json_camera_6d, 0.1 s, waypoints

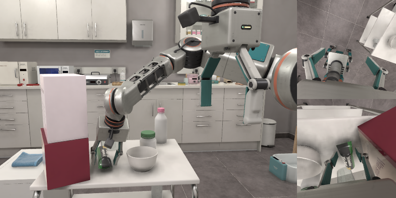R -159 221 810, -26 82 51, -94 -11 -31, 68. L 142 28 417, 0 99 15, -22 -15 97, 144. Camera 376, 0 -99 -15
{"right": {"position": [-0.159, 0.221, 0.810], "rotation": [0.196, 0.563, -0.803, -0.944, -0.112, -0.309], "gripper": 0.068}, "left": {"position": [0.142, 0.028, 0.417], "rotation": [-0.976, 0.031, -0.214, -0.217, -0.146, 0.965], "gripper": 0.144}}

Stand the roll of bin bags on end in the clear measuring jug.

{"right": {"position": [-0.159, 0.222, 0.810], "rotation": [0.199, 0.552, -0.809, -0.943, -0.115, -0.311], "gripper": 0.068}, "left": {"position": [0.143, 0.028, 0.417], "rotation": [-0.976, 0.032, -0.214, -0.216, -0.147, 0.965], "gripper": 0.144}}
